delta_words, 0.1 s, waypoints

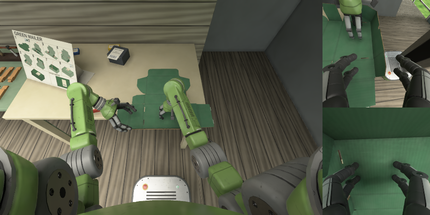R 55 739 394, -1 100 2, -100 -1 0, 79, tips 18 -48 147, 18 47 147, -18 47 147, -18 -49 147. L -159 654 322, 70 69 -15, -11 -11 -99, 90, tips 19 53 147, 18 -53 147, -18 -53 147, -18 53 147. Base. Head 0 59. Camera 1557, 0 86 52, 100 0 0

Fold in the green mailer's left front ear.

R right 1 down 17 near 2 tipnear 1 open 4t501500499i500504502m500504500r500502501 L down 1 away 2 tipaway 0 open 1t500500500i500500500m500500500r500500500 B501500500 E501500
